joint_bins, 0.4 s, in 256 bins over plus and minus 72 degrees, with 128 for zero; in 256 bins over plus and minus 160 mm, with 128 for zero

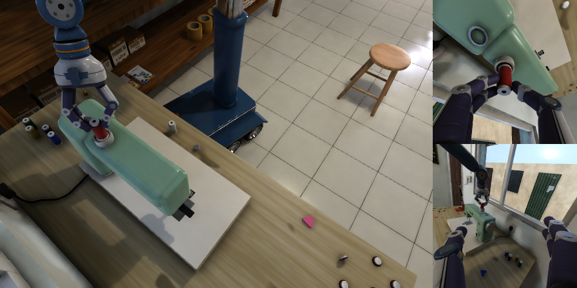R joints 153 15 128 109 -63 -89, 556 -70 461, 56 82 -10, 81 -52 27, 126, tips 0 -75 146, 12 74 147, -12 74 147. L joints 133 17 70 -37 -49 -23, 684 437 339, 21 34 -92, -86 51 -1, 19, tips 0 18 145, 12 -17 146, -12 -17 146. Torso joints 798. Camera 708 879 813, -36 -41 -84, -78 62 3

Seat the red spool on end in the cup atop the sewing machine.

128 128 128 128 128 128 255 128 128 128 128 128 128 128 128 128 125 128 128 128 131 130 7 128 130 129 128 127 129 128 126 129 128
